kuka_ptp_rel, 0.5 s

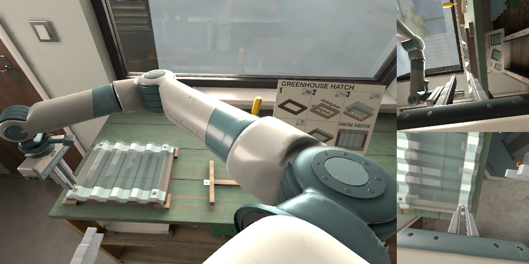R joints 83 12 -90 81 85 -86 27, 639 17 93, -3 3 -100, -67 74 4, 11. L joints -12 32 -34 127 -138 7 -114, 440 30 68, 67 -74 1, 0 -1 -100, 40. Torso joints 714. Base. Head -45 44. Camera 112 -57 643, 51 -51 -70, -71 -71 0

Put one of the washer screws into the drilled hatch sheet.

R: PTP_REL {A1 -0.97, A2 -0.13, A3 -0.37, A4 -0.41, A5 -0.83, A6 0.73, A7 -0.20}
R: GRIP(0.2)
